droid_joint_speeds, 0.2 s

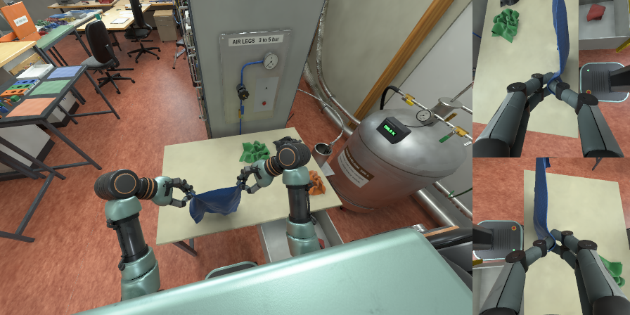R joints 0 -5 130 31 -115 13, 405 -98 1041, 18 54 -82, 98 -1 21, 0, tips 0 -5 146, 12 6 148, -12 4 146. L joints 1 -6 129 30 -115 12, 407 96 1040, 17 -54 -82, -98 0 -21, 0, tips 0 4 145, 12 -3 147, -12 -2 147. Torso joints 824. Base. Head -12 52. Camera 127 -16 1579, 60 -13 -79, -21 -98 0

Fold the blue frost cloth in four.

[-0.01, -0.02, -0.01, -0.03, 0.00, -0.02, 1.00, 0.000, 0.000, 0.000, 0.000, 0.000, 0.000, 0.000, 0.000, 0.000, 0.01, 0.01, 0.00, 0.01, 0.00, 0.01, 1.00, 0.000, 0.000, 0.000, 0.000, 0.000, 0.000, 0.000, 0.000, 0.000, 0.001, 0.000, 0.000, 0.00, 0.00, 0.00]
